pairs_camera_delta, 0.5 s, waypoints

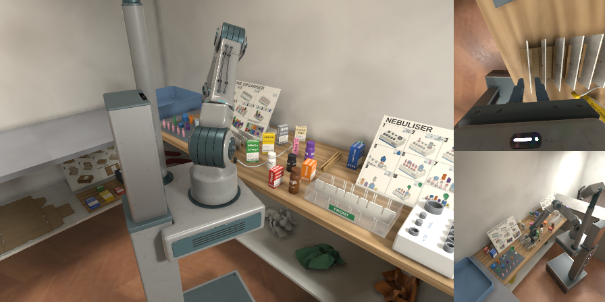R -64 -84 1335, 2 88 47, 85 -26 45, 22. Base. Camera 1450, -2 -89 -46

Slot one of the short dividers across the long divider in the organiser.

position x=+7 y=+54 z=+21 rotation rx=-0.1 ry=+0.4 rz=+0.3
